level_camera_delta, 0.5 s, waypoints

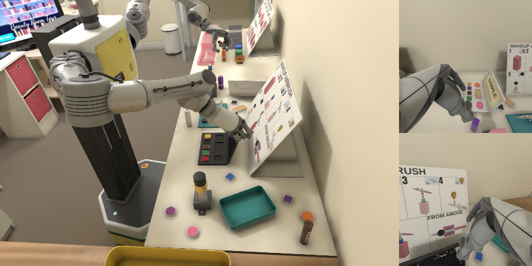R 79 618 727, 32 90 30, 72 -3 -69, 27, tips 15 21 122, 16 81 124, 7 47 80, -11 43 71. L 61 578 1341, 7 82 -57, -99 0 -12, 16, tips 16 -28 122, 18 -73 123, 7 -47 80, -11 -44 71. Base. Camera 778, -7 64 77, 99 10 0

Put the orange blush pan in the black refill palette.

R609512348503547497499t500500500i500500499m500500499r500500499 L500500500500500500501t500501500i500501500m500500500r500500499 B500500500
